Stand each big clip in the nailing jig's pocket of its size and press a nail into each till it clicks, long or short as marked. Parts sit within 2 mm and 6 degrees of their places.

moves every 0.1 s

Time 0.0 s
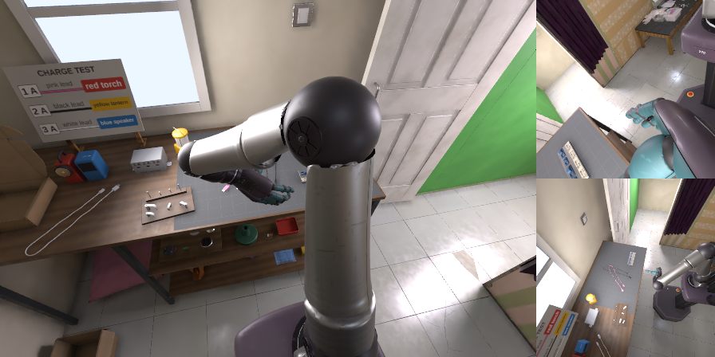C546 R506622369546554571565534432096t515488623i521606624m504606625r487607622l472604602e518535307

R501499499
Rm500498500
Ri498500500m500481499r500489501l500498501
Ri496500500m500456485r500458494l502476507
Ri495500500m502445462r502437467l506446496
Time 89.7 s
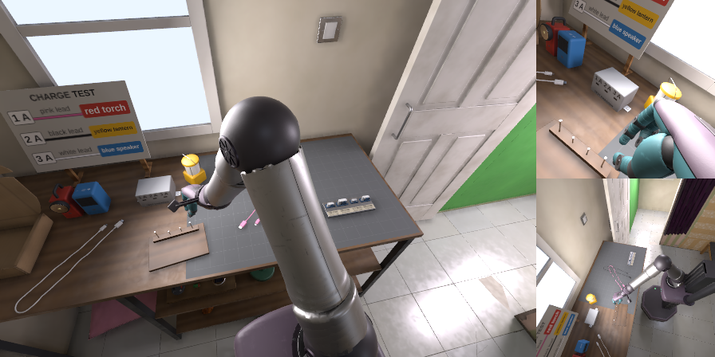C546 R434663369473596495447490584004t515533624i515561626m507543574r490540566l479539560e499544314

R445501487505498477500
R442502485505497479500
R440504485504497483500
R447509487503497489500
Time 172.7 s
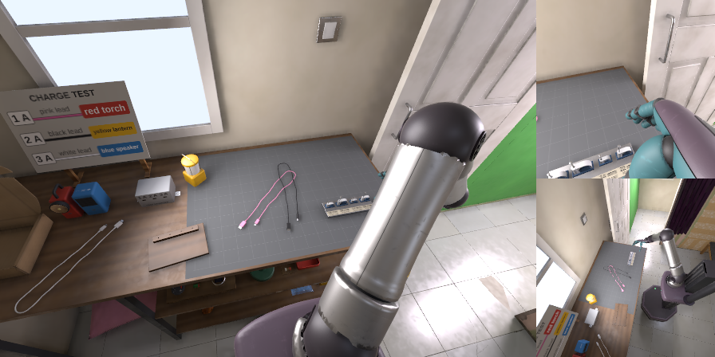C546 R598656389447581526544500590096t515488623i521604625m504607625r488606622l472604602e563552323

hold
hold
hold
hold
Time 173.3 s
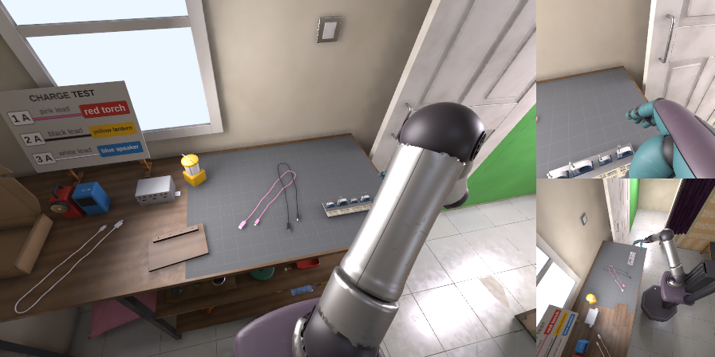C546 R598656389447581526544500590096t515488623i521604625m504607625r488606622l472604602e563552323

done
